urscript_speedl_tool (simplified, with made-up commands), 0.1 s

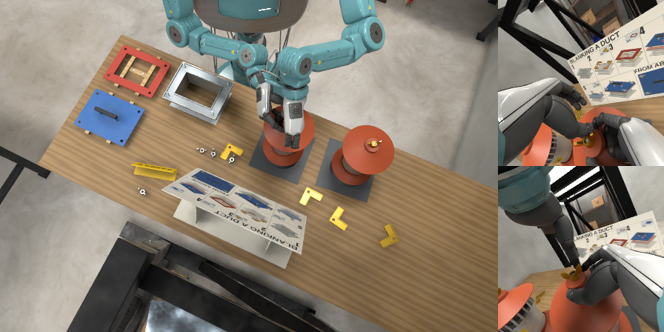R 125 989 418, 78 42 -46, -50 -2 -87, 23, tips 16 21 124, 16 72 125, 6 45 63. L 117 964 375, -1 100 0, -15 0 99, 37, tips 13 -23 124, 24 -75 126, 7 -75 125. Base. Camera 1251, 1 96 28, 100 -1 0

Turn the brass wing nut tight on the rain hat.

right: speedl(in_tool([0.000, 0.000, 0.000, 0.00, 0.00, 0.00]), a=5)
right: rq_move(234)
right: set_thumb([0.000, 0.000, 0.000])
right: set_index([0.000, 0.000, 0.000])
right: set_middle([0.000, 0.000, 0.000])
left: speedl(in_tool([-0.049, 0.061, 0.002, 0.00, 0.00, 0.00]), a=5)
left: rq_move(150)
left: set_thumb([0.015, 0.009, -0.003])
left: set_index([0.000, 0.000, 0.000])
left: set_middle([0.000, 0.000, 0.000])
set_base([0.000, 0.000, 0.00])
